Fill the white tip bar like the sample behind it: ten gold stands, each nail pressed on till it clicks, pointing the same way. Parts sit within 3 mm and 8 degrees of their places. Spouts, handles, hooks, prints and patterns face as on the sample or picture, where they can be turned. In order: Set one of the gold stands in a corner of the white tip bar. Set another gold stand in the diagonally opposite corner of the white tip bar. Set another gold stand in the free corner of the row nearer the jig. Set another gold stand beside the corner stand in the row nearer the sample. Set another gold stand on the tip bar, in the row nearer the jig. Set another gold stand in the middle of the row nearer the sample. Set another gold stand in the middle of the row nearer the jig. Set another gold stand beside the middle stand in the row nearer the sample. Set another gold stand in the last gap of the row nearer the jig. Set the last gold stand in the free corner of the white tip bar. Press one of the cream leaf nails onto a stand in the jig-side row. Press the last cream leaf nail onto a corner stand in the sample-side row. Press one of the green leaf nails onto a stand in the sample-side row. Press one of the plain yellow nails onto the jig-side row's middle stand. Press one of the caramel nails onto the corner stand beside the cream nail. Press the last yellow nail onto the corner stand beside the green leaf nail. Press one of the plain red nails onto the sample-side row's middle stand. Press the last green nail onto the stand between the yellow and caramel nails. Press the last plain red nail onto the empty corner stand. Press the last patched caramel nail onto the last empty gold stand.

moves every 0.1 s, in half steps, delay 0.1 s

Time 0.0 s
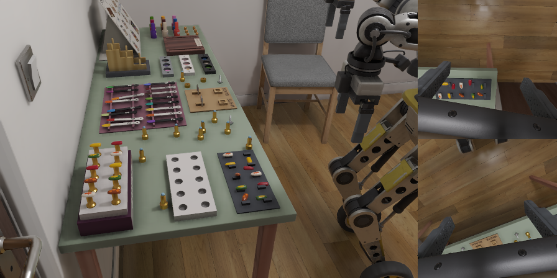C534 R598585521500600500497500400110e610541591 L579603415500600500497500400110e647550393

hold
B503500501
B511500505
B522500510
B533500516
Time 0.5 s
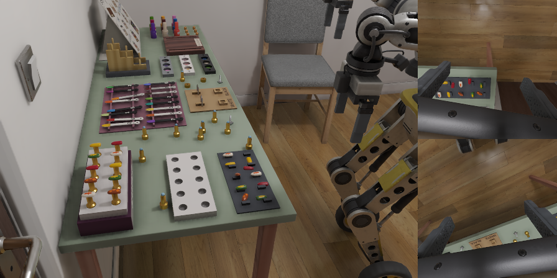C534 R595585520500600500498500400110e608541591 L577602414500600500498500400110e646550393

B543501520
B551501524
B558502527
B563502529
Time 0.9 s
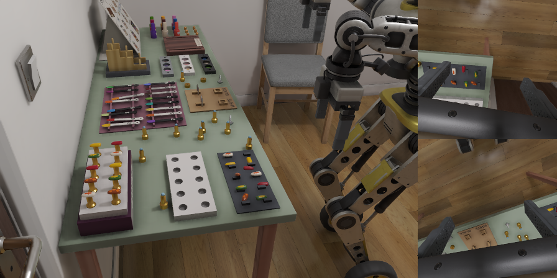C534 R572585514500600500505500400110e578541585 L562603407500600500505500400110e632550390

L500502498 B566502531
B567502532
B566502531
R500500498 B564502529
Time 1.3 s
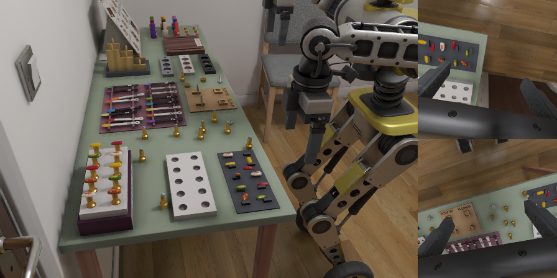C534 R543585503500600500514500401110e543541574 L543603395500600500515500401110e615550385

B559501528
B553501525
B545501522
B537501517
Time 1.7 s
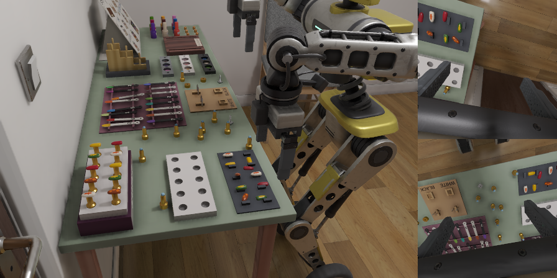C534 R523585493500600500521500402110e521541565 L530603386500600500522500402110e604550381

L500498502 B526500512
L500498502 B515500507
hold
hold
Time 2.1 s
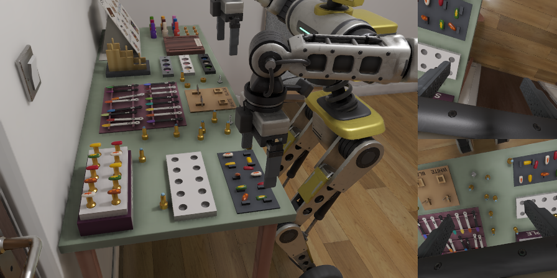C534 R514585488500600500524500403110e507541559 L525603381500600500525500403110e597550379

hold
R500500502
hold
hold
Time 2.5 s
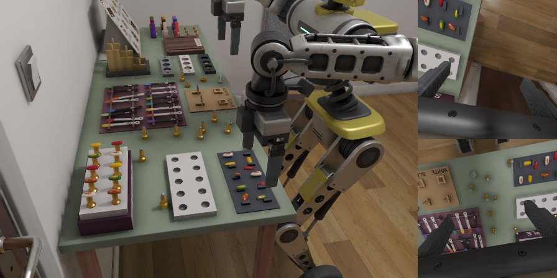C534 R514585488500600500524500403110e507541559 L525603381500600500525500403110e597550379

R491512523500502502460
R479526549500502502460
R469536574499504504460
R465544588499506506460
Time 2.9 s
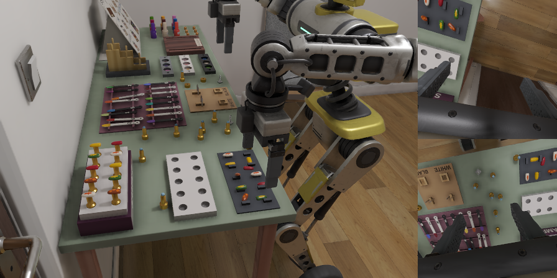C534 R510589497498600500523500403061e506545569 L525603381500600500525500403110e597550379

R462548594499508508469e514534599
R460548595499508508500e522536598
R460546595499508508500e529540595
R460546593499508508500e536544590
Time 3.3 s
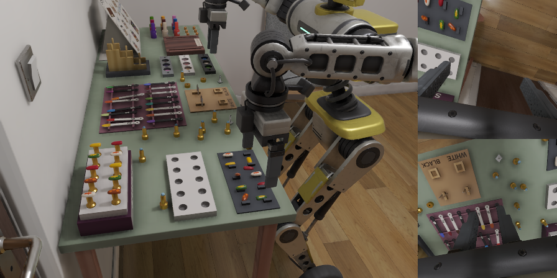C534 R502600518493600498517500401030e510553590 L525603381500600500525500403110e597550379

R460546593499510508500e542546585
R460546595501510510500e549544580
R462546596501510510500e556542575
R462548596501508510500e561544569
